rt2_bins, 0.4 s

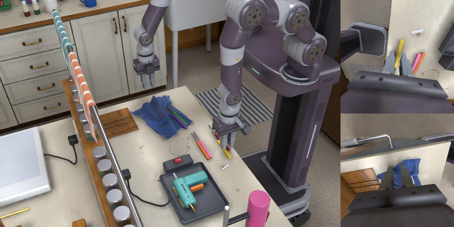R 488 -189 880, 0 0 -100, -100 -2 0, 23. L 335 210 837, 0 0 -100, 100 1 0, 18. Base. Camera 823 1033 1780, -25 -72 -64, -93 36 -4

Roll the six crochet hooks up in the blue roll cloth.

0 128 128 128 128 128 128 193 128 162 128 128 128 128 231 128 128 128
